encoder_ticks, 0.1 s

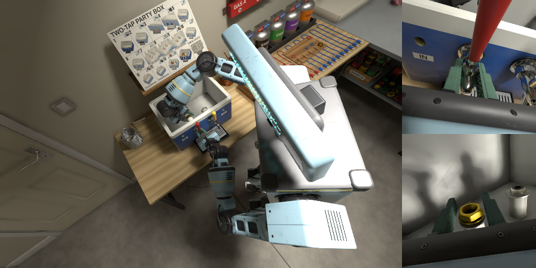R joints 107 34 -122 76 104 -94 -88, 463 -331 148, -40 -29 -87, -71 -50 50, 42. L joints 48 2 -76 101 -2 -47 -138, 387 -218 163, 55 -75 -37, -80 -60 1, 23. Torso joints 503. Base. Camera 207 273 1079, 17 -46 -87, -99 -5 -16
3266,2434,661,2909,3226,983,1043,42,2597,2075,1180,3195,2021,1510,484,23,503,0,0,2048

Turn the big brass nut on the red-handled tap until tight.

3270,2447,664,2928,3219,998,1051,42,2598,2074,1179,3194,2022,1511,483,0,503,0,0,2048
